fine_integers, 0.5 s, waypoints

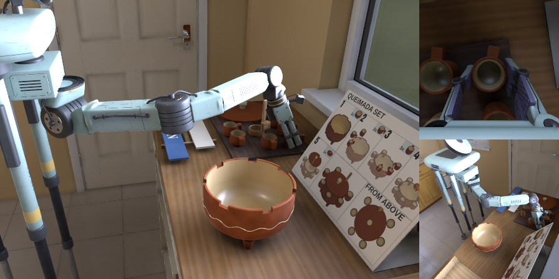R 957 -42 42, 41 -7 -91, -16 -99 0, 52. Base. Camera 420 -1077 629, 20 86 -47, 97 -22 1
95652,-4240,4228,30251,-2380,6643,5219,0,0,0

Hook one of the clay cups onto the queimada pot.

94985,-5018,8824,30038,-3296,6608,4461,-5,-12,0
